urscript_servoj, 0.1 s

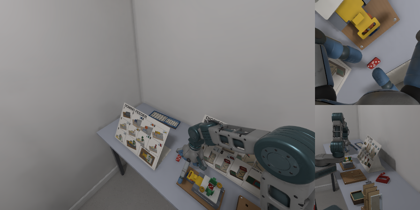R joints 47 -91 17 116 -1 47 -27, 419 115 105, -1 0 -100, 32 95 0, 31, tips 0 -25 128, 124 0 138, 0 25 127, -124 0 138. Torso joints 586. Base. Camera 24 188 773, 78 23 -58, 29 -96 0
servoj([0.8263, -1.5828, 0.2919, 2.0318, -0.0129, 0.8250, -0.4759])
rq_move(206)
set_thumb([0.000, -0.025, 0.128])
set_index([0.124, 0.000, 0.138])
set_middle([0.000, 0.025, 0.127])
set_ring([-0.124, 0.000, 0.138])
set_torso([0.586])
set_base([0.000, 0.000, 0.0000])

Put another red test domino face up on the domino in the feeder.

servoj([0.7049, -1.4737, 0.4269, 1.8649, 0.0034, 0.8469, -0.5324])
set_base([0.000, 0.000, -0.0001])
